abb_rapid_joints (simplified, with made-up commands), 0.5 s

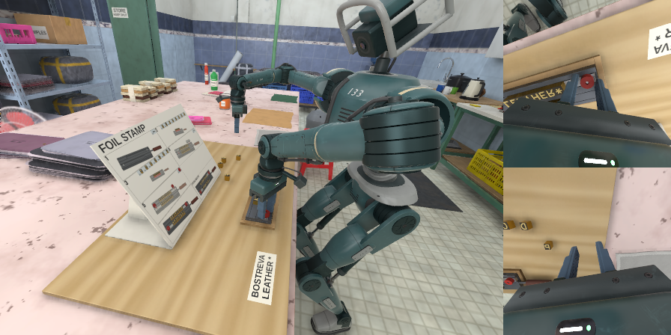R joints 102 62 -105 103 -86 85 40, 452 -321 119, 0 0 -100, 0 -100 0, 32. L joints 108 48 -125 122 -91 65 -155, 372 199 51, 0 0 -100, 71 71 0, 31. Torso joints 299. Base. Camera 478 714 480, -9 -87 -48, -100 7 6
T_ROB_R: MoveAbsJ [102.0,62.4,-105.0,102.8,-85.6,84.6,39.7], v10, fine, tool0;
T_ROB_R: g_MoveTo 32.1;
T_ROB_L: MoveAbsJ [108.3,48.4,-125.3,122.1,-90.8,65.3,-154.9], v10, fine, tool0;
T_ROB_L: g_MoveTo 31.2;
Set_torso [299.5];
Set_base [0.0,0.0,0.0];

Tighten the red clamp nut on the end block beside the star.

T_ROB_R: MoveAbsJ [102.0,62.4,-105.0,102.7,-85.6,84.6,39.6], v10, fine, tool0;
T_ROB_L: MoveAbsJ [112.6,47.5,-121.2,123.6,-84.7,69.9,-154.0], v100, fine, tool0;
Set_base [0.2,0.1,0.0];
